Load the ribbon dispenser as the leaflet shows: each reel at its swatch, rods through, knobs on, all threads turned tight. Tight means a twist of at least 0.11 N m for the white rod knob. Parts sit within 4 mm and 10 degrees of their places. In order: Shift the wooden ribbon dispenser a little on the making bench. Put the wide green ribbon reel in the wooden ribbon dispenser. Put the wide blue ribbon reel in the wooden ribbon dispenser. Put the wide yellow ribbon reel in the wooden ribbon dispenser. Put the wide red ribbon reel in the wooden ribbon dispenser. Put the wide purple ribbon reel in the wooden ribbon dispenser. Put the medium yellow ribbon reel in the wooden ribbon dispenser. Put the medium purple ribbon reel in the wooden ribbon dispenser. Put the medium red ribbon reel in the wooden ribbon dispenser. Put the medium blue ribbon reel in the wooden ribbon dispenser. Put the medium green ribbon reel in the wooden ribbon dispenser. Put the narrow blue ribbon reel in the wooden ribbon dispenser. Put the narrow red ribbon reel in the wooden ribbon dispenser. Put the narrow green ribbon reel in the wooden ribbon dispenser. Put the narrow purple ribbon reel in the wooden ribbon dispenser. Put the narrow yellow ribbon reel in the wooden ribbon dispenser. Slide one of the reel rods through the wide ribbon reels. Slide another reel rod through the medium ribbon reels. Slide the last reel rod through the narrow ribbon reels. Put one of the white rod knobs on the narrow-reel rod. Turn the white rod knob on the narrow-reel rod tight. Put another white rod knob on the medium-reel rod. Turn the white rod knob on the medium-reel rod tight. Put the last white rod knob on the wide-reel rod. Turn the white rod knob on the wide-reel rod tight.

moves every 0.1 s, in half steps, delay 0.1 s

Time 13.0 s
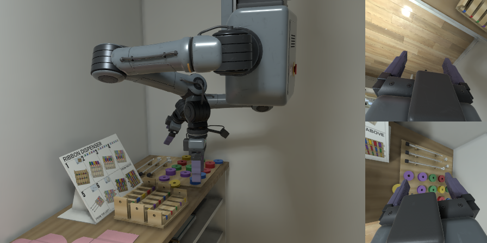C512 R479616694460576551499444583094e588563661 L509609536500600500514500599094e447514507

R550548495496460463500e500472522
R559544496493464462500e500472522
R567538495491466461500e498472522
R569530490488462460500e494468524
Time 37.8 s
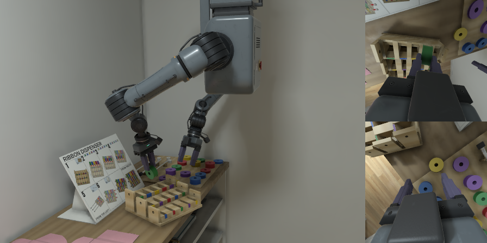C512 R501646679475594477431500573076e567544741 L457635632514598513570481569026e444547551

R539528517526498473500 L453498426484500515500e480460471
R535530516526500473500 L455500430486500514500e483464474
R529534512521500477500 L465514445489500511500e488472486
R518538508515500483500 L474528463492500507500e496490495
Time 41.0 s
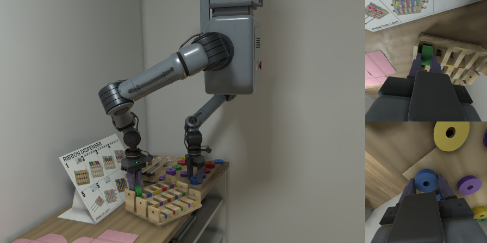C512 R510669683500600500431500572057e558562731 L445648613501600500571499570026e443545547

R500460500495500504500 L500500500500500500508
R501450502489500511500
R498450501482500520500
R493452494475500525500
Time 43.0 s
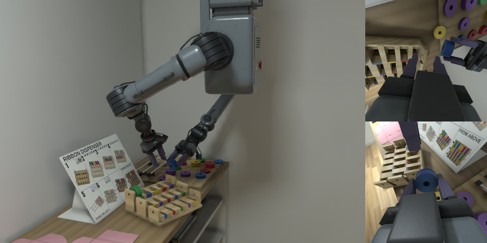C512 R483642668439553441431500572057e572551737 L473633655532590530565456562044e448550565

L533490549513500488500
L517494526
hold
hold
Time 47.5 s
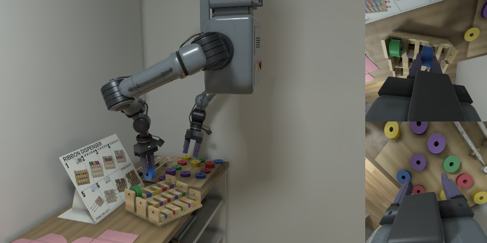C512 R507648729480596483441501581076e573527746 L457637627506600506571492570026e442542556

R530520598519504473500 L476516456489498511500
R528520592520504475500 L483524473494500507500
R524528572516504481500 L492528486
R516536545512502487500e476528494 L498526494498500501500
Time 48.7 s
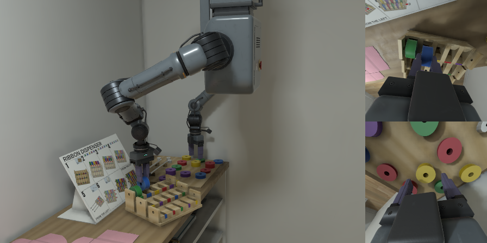C512 R514659752500600500444500583076e566537744 L453644620501600500571500571026e443544554

R497534499 L501512502
R499540496 L502520499
R500534500500500500460 L502526499
R500526500500500500460 L500526500
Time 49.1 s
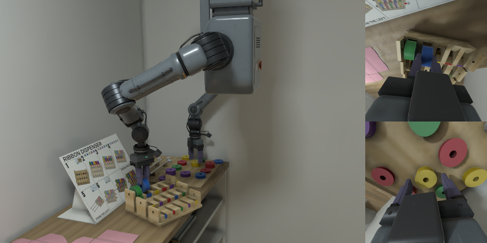C512 R514667751500600500444500583076e564542742 L453648620501600500571500571026e444546555

R500518500500500500460 L500520500
hold
R501502502502500499460
R500500500502500499490 L501500502
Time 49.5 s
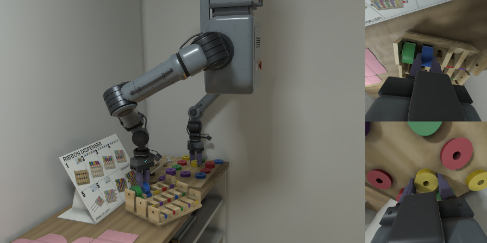C512 R514669752500600500444500583056e563544741 L453650620501600500571500571026e445547555

R500500500500500500490
R500500500500500500490
hold
hold
hold
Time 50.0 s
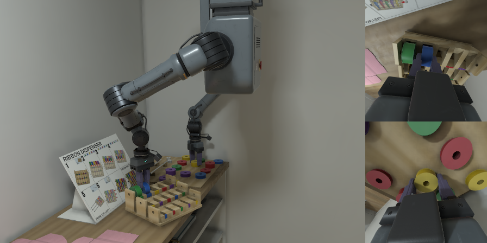C512 R514669752500600500444500583056e563544741 L453650621501600500571500571026e445547556

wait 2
R500474500498500501500 L500500500500500500510
R499448498495500504500 L500500500500500500508
R496430491490498513500
R489430472485496521500
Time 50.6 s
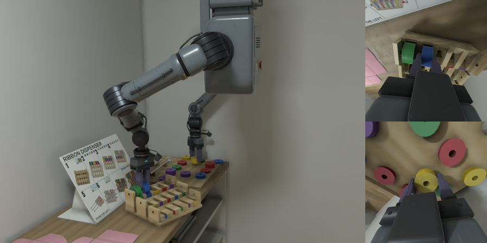C512 R513660750496600497444500583056e567536744 L453650621501600500571500571028e445547556

R480448444479496523500
R468472416477494524500
R463484403480494525500
R464486400480496525500 L499496498
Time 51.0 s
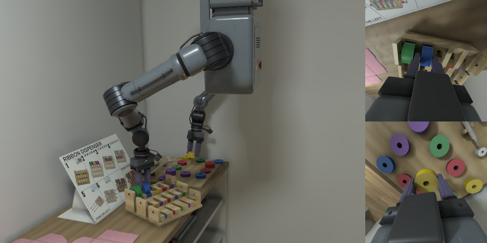C512 R507652734478596482440502580056e573529745 L453650620501600500571500571034e445547556

R465486402480496525500 L500482500
R463486403480496525500 L501468502502500499510
R463486403480496525500 L509458518505500496500
R465486402480494525500 L520456535508500493500
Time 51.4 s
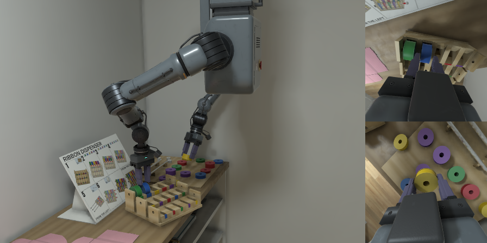C512 R500648713462586467437502578056e574530745 L454644622502600502571498571034e443545554

R466486404482494525500 L534464558514502486500
R463484403482496525500 L543476571518502480500e503502518
R463486403480496525500 L548482578520500479500e506508521
R463484403480494525500e492544486 L550482581522500478500e511514522
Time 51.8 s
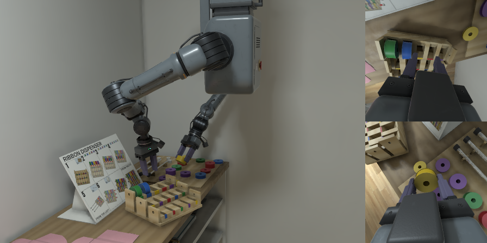C512 R492645691449572454434501575056e575538742 L463638637514598514570480569044e444545558

R466486404479494523500 L550482581522502478500
R465486406481496523500 L545482581522502478500
R472488425486498519500 L546482578522502478500
R481492447490498513500 L545482575520500479500
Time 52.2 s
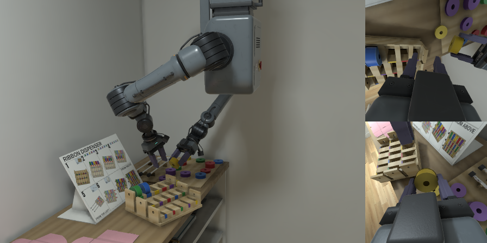C512 R484642671440556443431500573056e573549738 L473634654530591529566458563044e447550564

R490496476494498507500 L537486561516500485500
R497498493 L525490542511500489500
L513494521
L502498506502500499500
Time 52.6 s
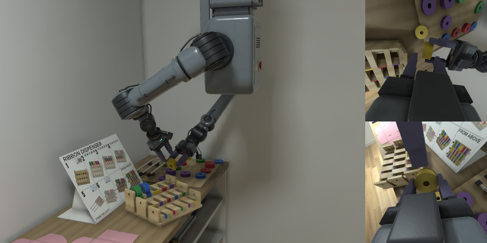C512 R483642668439553441431500572056e572551736 L479631664538585536561448559044e450552568

hold
hold
L507520508e504502511
L514536514
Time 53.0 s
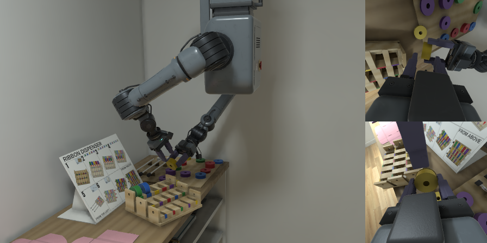C512 R483642668439553441431500572056e572551736 L479633664538585536561448559044e451553569

L517534515
L511526511
R500500500 L506514504
hold
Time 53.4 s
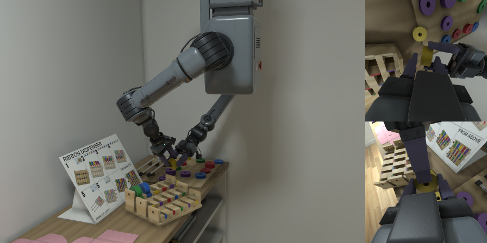C512 R483642668439553441431500572056e573551736 L482639667538585536561448559044e453555572

hold
L498500501500500500460
L498500501500500500460
L500500500500500500460
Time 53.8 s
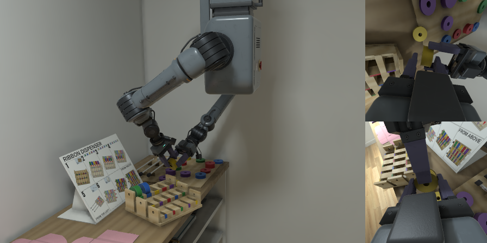C512 R483642668439553441431500572056e573551736 L482639667538585536561448559044e453555572

hold
L500500500500500500467
hold
R500500500501500502520
hold
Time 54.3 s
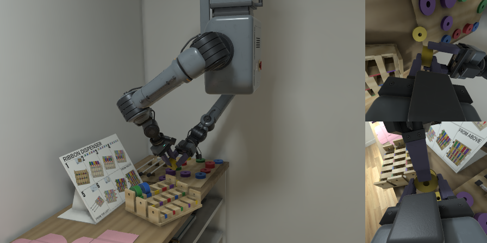C512 R483642668438553441431500572056e572551736 L482639667538585536562448559026e453555572

hold
R503498501500500500500
hold
hold
R500500500
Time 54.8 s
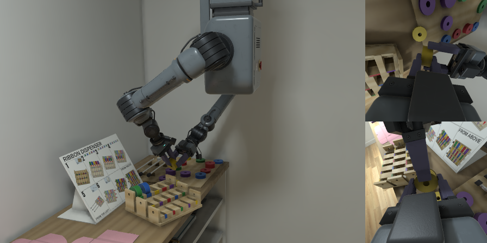C512 R483642668439553441431500572056e573551736 L482639667538585536562447559026e453555572

hold
hold
hold
R503498503 L500500500
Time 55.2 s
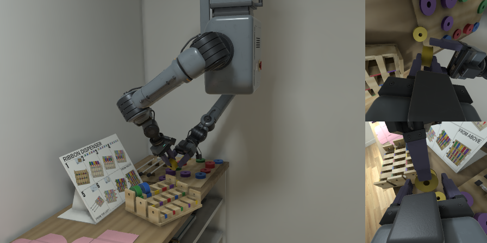C512 R483642668439553441431500572076e573551736 L482639667538585536561448559026e453555572

R517486517507498495500 L493498492497500503500
R534476536513498488500 L485496484494500507500
R546484561519496482500 L475496475491500510500
R554502575524494480500 L473496464486500512500
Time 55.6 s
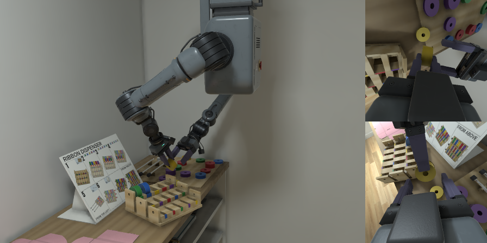C512 R490639676444562445430499571076e575541741 L479638664534588533564453561026e452553571

R556512585526494479500 L469496454484498515500
R556518587523496478500 L468496448485498517500
R556520587523496478500 L471496443483500517500e481474484
R556520587525494477500 L470494441483500516500
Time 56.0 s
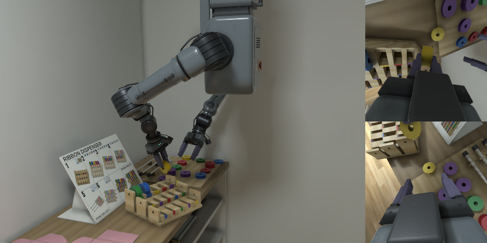C512 R502642695458580457427498568076e576528745 L472637652522595522568469566026e448549568

R556520587525494477500 L469496439483500516500
R556520587525494477500 L470498436483498517500
R556520587526494479500 L473498438483498517500
R555520588526496479500 L473498442484500515500
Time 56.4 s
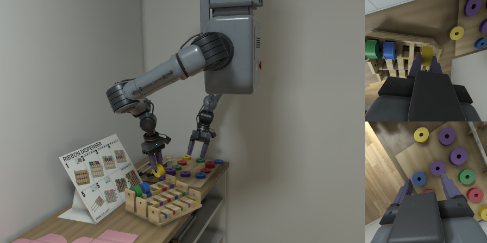C512 R515646714474592472423498564076e577521746 L466637639510599510570486570026e445545563

R556520587525496477500 L476504449486500512500
R556520587525494477500 L479512459487500512500
R556520587523494478500 L486520471493500509500
R553520584524496480500 L492524480496500506500e500500500
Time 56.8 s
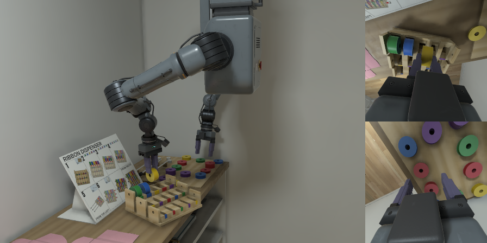C512 R527651733491599489421499561076e577520746 L461639630501600502571498571026e444545562

R541528565519498484500 L496524489
R528534543513498488500 L499520498498500501500
R514532520508498493500 L500512500
R505526507 L500504500
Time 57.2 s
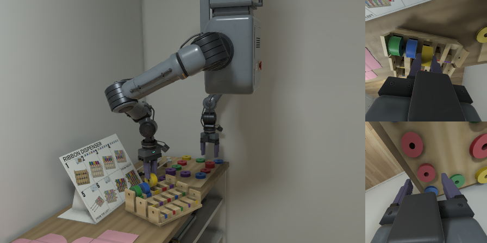C512 R534657744500600500419500559076e576525746 L461643628500600500571500571026e445545563

R500516500 L499502498
R500506500
hold
hold
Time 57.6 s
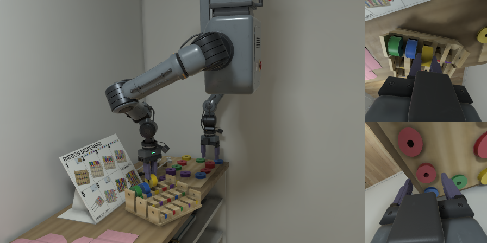C512 R534659744500600500419500559076e576527745 L461643628500600500571500571026e445545563

hold
R500516500 L503504501
R498534501 L503512501
R499540496 L502520499
R499536498500500500460 L500526500
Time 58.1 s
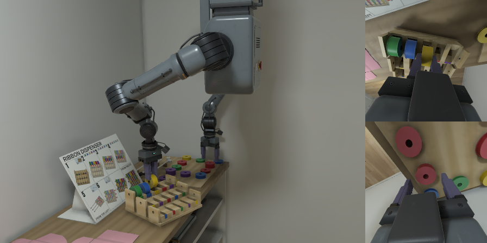C512 R534664744500600500419500559076e575532744 L461645628500600500571500571026e446547563

R501526502500500500460 L500524500
R500516500500500500460 L500520500
R500506500500500500460
R500502500500500500460
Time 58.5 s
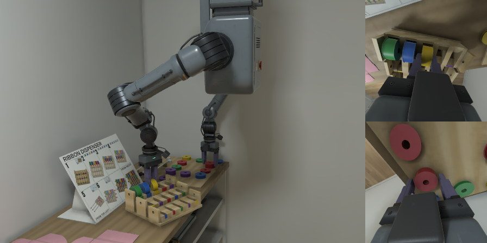C512 R534669744500600500419500559057e574536743 L461650628500600500571500571026e447549563

R500502500500500500490 L500500500
R500502500500500500490
R500502500501500502490
hold
R500502500500500500500
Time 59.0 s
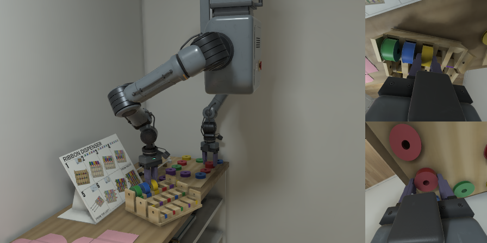C512 R534669744500600500419500559056e574535743 L461650628500600500571500571026e447549563

hold
hold
R500476500499500503500 L500500500500500500510
R499448498495500504500 L500500500500500500508
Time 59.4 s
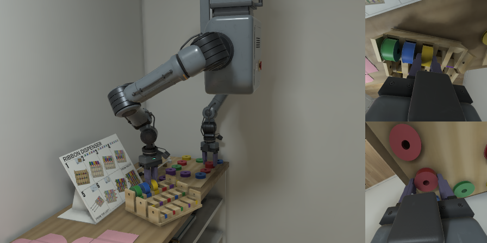C512 R534667744500600500419500559056e574534744 L461650628500600500571500571026e447549563

R494430491488502509500
R483428474481504516500
R464448448476506520500
R448472424476506520500
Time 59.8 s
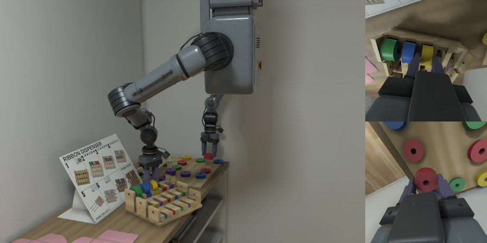C512 R530653738489599488421499562056e577520746 L461650628500600500571500571034e447549563

R442486409476504520500
R440486410477504522500 L500498500
R441484412477506522500 L500482500
R441486412476504520500 L501464504502500499510
